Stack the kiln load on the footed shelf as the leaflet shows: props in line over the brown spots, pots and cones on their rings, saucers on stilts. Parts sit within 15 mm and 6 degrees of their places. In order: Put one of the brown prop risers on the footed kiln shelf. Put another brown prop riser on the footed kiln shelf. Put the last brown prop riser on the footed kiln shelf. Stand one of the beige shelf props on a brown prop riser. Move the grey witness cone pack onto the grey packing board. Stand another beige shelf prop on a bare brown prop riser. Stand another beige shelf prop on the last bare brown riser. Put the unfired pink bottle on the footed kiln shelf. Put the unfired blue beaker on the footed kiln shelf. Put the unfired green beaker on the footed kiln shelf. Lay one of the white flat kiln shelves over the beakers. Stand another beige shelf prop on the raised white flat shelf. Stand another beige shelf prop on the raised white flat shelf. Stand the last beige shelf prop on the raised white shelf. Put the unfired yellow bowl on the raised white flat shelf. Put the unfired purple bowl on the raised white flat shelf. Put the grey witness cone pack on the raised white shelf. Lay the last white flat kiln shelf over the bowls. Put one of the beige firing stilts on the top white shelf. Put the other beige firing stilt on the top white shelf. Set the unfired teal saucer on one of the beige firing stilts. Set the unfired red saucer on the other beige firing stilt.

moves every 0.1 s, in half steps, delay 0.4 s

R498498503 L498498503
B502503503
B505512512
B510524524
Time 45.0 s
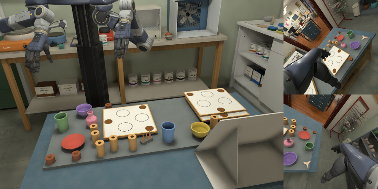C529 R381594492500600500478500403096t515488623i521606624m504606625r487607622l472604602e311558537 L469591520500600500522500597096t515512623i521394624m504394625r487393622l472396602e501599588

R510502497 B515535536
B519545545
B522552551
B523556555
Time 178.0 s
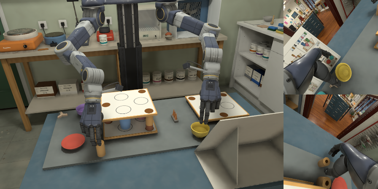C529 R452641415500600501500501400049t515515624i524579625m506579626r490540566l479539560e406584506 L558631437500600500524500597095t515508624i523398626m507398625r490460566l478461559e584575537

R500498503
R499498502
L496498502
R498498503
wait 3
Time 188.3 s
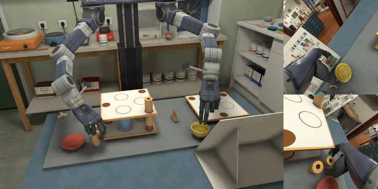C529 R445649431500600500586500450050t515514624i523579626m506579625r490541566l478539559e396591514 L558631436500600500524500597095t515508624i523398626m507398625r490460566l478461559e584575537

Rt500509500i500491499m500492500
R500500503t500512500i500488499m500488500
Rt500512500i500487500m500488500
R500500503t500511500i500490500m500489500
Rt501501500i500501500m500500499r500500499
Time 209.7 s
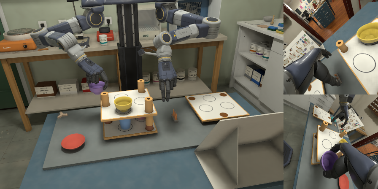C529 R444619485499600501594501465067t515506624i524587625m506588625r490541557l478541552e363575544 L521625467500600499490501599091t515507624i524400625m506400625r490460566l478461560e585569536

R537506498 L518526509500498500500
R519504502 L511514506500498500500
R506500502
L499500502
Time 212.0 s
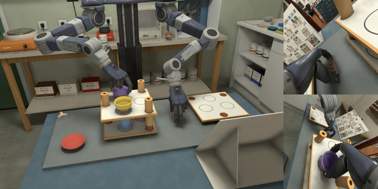C529 R469625482500600500594500465067t515506624i524587625m506588625r490542556l478542551e375576525 L534657471500600500483500598075t515498625i524408626m506407625r490460566l479461559e588584547

hold
Rt499510500i500495500m500495500 Lt500498500i500504500m500504500
R499498502t500503500i500498500m500498500 L499500502t500490500i500512500m500512500
Rt500499500i500501500m500501500 L499502502i500512500m500512500
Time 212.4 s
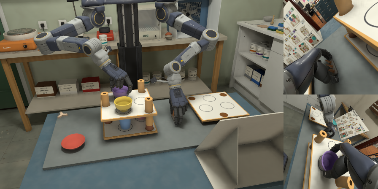C529 R469625482500600500594500465067t515506624i524587625m506588625r490542556l478542551e375576525 L534659471500600500482500598074t515498625i524408625m506408625r490460566l479461560e588586547

R499496502t501498500i500502500m500502500 Lt500491500i500512500m500512500
R500496503t500497500i500504500m500503500 Lt500502500i500499500m500501500
R500492503t500496500i500504500m500504500 Lt500498500i500501500m500501500
R500484503t500491500i500510500m500509500r500499502l500499501 Lt501491499i500502499m500502499r500500497l500500498
R498474499r500498506l500498505 Lt501486499i499506499m500505499l501500497
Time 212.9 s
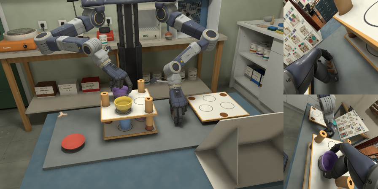C529 R469625482500600500594500465069t515504624i524588625m506589625r490542556l478542551e375576525 L534659471500600500482500598058t515491625i524418625m506417625r490460566l479461560e587586547

R493466492r500500505l500499504 Lt500488499r500500497
R483462482r500499503l500499503e496476495 L499494502t500487499i499509500m500508499r500500497l501499497
R473462470r500500502l500500502 L499486502r500500497
R461468458r500500502 L493472502r500500497l500500498
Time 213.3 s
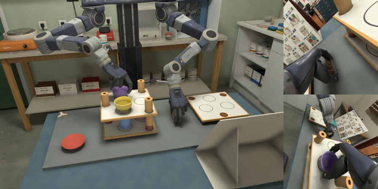C529 R469623482500600500594500465080t515499624i524594625m506595625r490542557l478541551e375576524 L534659471500600500482500598057t515491625i524419625m506419625r490460565l479461559e587586547

R456476452r500501503l501500502 L486460502r500500497l500500498
R459486452r500500502 L474444501e497474480
R466494459r500500502l500500502 L466432502i500507499r500499497l500499498e493466472
R476500472r500499501l500500502 L458422503e488466469
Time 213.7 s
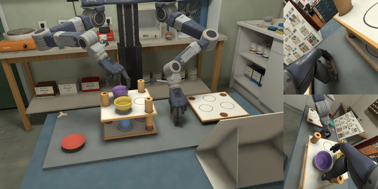C529 R466615478500600500594500465091t515494624i524600625m506600625r490541562l478540556e374571524 L534658471500600500482500598055t515490625i523420626m506420625r490460561l479460555e588585547

R485502486r500499501 L452418504e482466464
R494500495 L445420504r500499499l500499499e474464458
L438424503500502500500
L430434503
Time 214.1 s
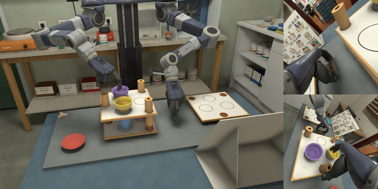C529 R457612467500600500594500465091t515494624i524600625m506600625r490541565l479540558e374571524 L529646471500600500482500598055t515490625i524420626m506420625r490460558l479460553e587580543

L425444504r499499499
L425464504e444482455
L430484503e448488463
L443502503
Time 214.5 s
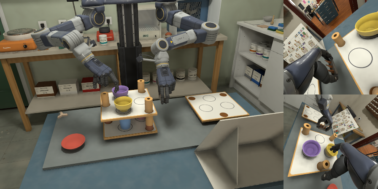C529 R455612465500600500594500466091t515494624i524600625m506600625r490540566l478540560e374571524 L517629471500600500483500599055t515491625i524420625m506420625r490458557l478459552e582573535

L458514503
L475522504
L488524503
L496520502499502502500
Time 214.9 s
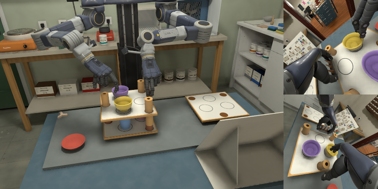C529 R455612465500600500594500465091t515494624i524600625m506600625r490540566l478540560e374571524 L500621471500600500483500599055t515491625i524420625m506420625r490458556l478458551e570569525

L500514503
hold
hold
hold
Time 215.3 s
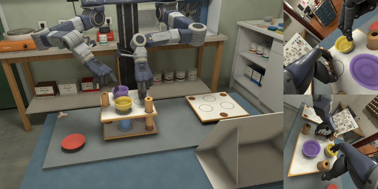C529 R455612465500600500594500465091t515494624i524600625m506600625r490540566l478540560e374571524 L493626471500600500483500599055t515491625i524420625m506420625r490458556l478458551e564572523

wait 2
L502500501
R503498502
hold
L500498503
hold
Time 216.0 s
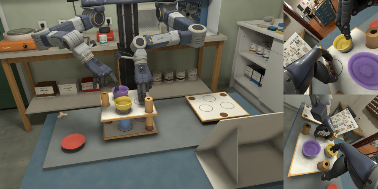C529 R455612465500600500594500465091t515494624i524600625m506600625r490540566l478540560e374571524 L493628471500600500484500599055t515491625i524420625m506420625r490458556l478458551e564573523

hold
L500502503500498500500
L502506501
L502510501501498498500
L503512502t502486499r500499500
L502512504500498500500e500500500
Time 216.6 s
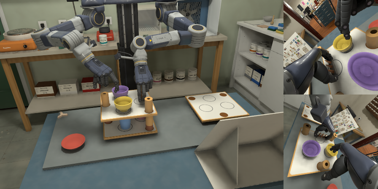C529 R455612465500600500594500465091t515494624i524600625m506600625r490540566l478540560e374571524 L493628471500600500484500599055t515491625i524420625m506420625r490458556l478458551e564573523

L503508502
hold
hold
Lt500490500i499505500m500505499
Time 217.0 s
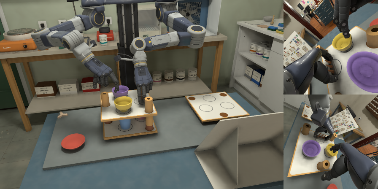C529 R455612465500600500594500465091t515494624i524600625m506600625r490540566l478540560e374571524 L493630471500600501482500598055t515490625i524420625m506420625r490457556l478458551e563575523

L500498503t500496500i500502500m500502500
Lt500501500i500499500m500499500
R502498504 Lt500502500i500498500m500498500
R508498509 Lt500503500i500496500m500496500
R518498513 L502498501t500504500i500496500m500495500
R528500519 L502492501t500506500i500491500m500490500r500502503l500501501
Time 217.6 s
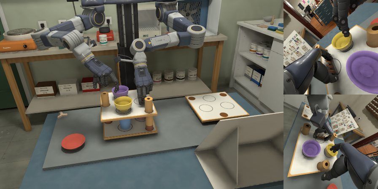C529 R455612465500600500594500465091t515494624i524600625m506600625r490540566l478540560e374571524 L493631471500600500482500598056t516492625i524420626m507420625r490457556l478458551e563574523

R535500524e510492487 L503484502t499503500m500493500r500501503l501503503
R538498526 L503472502r500502507l500501504
R536498525 L505462504r500500504l501501503
R530498520 L512456507r500500504
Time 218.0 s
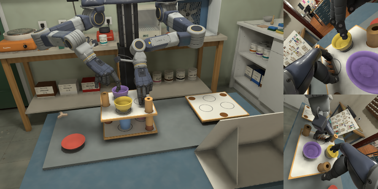C529 R458612466500600500594500465091t515494624i524600625m506600625r490540566l478540560e374571524 L493631471500600500482500598065t516496625i524415626m507415625r490457556l478458551e563574523

R521498516 L524458508r500500502l501500502
R513498510 L537474510r500500502l500500502e533484512
L551494515r500500502e542492521
L560518517l500500502e549508531
